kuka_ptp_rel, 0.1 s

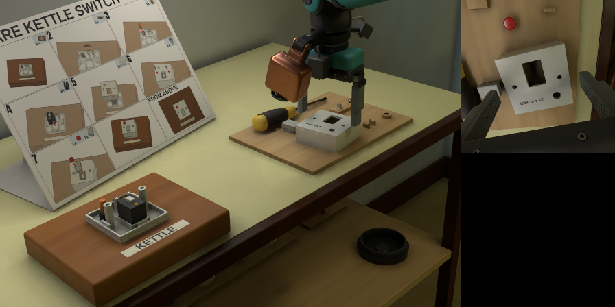R joints 27 5 104 0 71 -122, 625 -286 65, -1 0 -100, -100 -9 1, 100. Camera -66 643 577, 64 -62 -46, -72 -70 -5

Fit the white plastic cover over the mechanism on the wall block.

; hold
